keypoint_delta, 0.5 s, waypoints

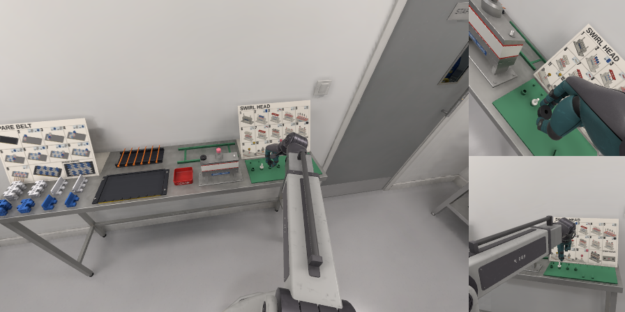R 177 679 685, -1 100 0, -42 0 91, 21, tips 15 28 122, 24 63 123, 6 64 122, -8 29 65, -17 31 57. Base. Head -12 43. Camera 786, 0 68 73, 100 0 0

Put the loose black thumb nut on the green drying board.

R533570498493499513510499488t502520492i498488497m500491497r500500499l500500501 B500500500
